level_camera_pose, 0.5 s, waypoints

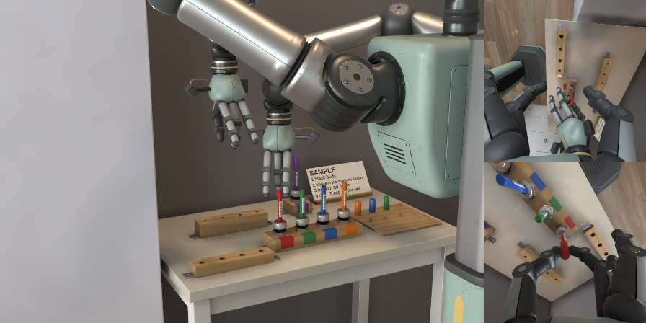R 84 484 1538, 1 100 -8, -18 -8 -98, 8, tips 0 -14 144, 23 78 145, 0 11 146, -23 78 145. L -40 348 1449, 1 100 -5, -41 5 91, 59, tips 0 39 144, 23 -103 129, 0 -38 147, -23 -102 129. Base. Camera 647, 0 27 96, 100 2 0
R521621634501600492482492402008t500500500i500500500m500500500r500500500 L490587612501600495459505591059t500500500i500500500m500500500r500500500 B500500500

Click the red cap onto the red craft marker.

R522627634501600492482492402000t500529483m500457469 L490587612501600495459505591060m500499500r500501500
